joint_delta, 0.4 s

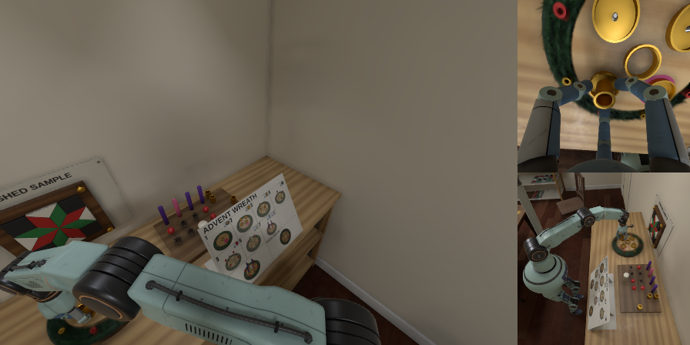R joints -32 68 44 -4 62 146, 585 371 69, 3 0 -100, -37 -93 -1, 38, tips 0 -27 147, 26 12 146, -21 14 146. Torso joints 315. Base. Camera 30 148 782, 56 -57 -60, -71 -70 0

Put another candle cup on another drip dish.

R502473519501507497502t500499500i499501500m498501500 B500500500
